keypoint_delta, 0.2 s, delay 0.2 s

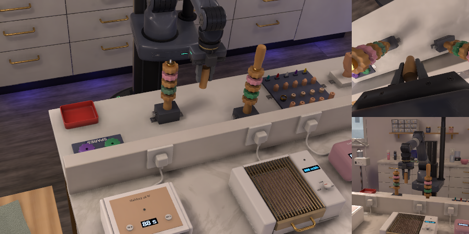R 157 927 1207, 0 100 0, 96 0 28, 30. Camera 1138, 5 68 73, 100 -7 0

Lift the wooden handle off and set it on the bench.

R500539500527500508472500492
